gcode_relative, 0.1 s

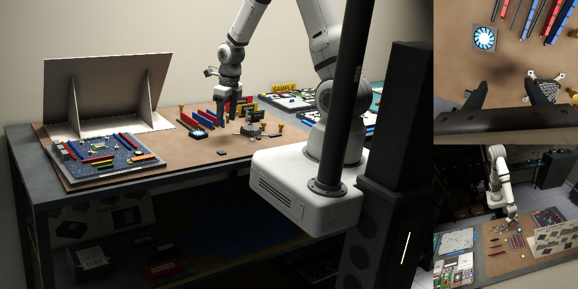R 474 85 934, 0 1 -100, 46 -89 0, 68. Base. Camera -696 832 1430, 78 -48 -39, -50 -86 6

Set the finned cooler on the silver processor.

G91 G1 X-0.5 Y-24.4 Z0.1 A0.2 B0.0 C-2.4 S68.2
